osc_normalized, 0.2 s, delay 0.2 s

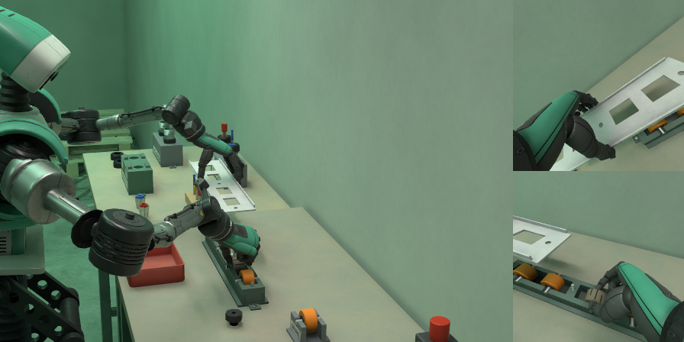R 500 -81 58, -1 50 -87, 100 0 -1, 10, tips 15 29 124, 15 64 125, 7 44 68, -10 40 61, -21 40 55. L 523 205 153, 1 -2 -100, -100 2 -1, 84, tips 16 2 125, 21 -97 125, 4 -97 125, -12 -97 122, -27 -94 108. Base. Camera 89 -1733 796, 25 92 -30, 96 -26 1

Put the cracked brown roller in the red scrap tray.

[-0.018, 0.012, 0.138, 0.007, -0.001, 0.006, 1.00, 0.000, 0.000, 0.000, 0.000, 0.000, 0.000, 0.000, 0.000, -0.006, 0.000, 0.004, -0.006, -0.001, 0.004, -0.007, 0.000, 0.000, 0.000, 0.000, 0.000, 0.000, -0.44, 0.000, 0.000, 0.000, 0.000, 0.000, 0.000, 0.000, 0.000, 0.000, 0.000, 0.000, 0.000, 0.000, 0.000, 0.000, 0.000, 0.000, 0.000]
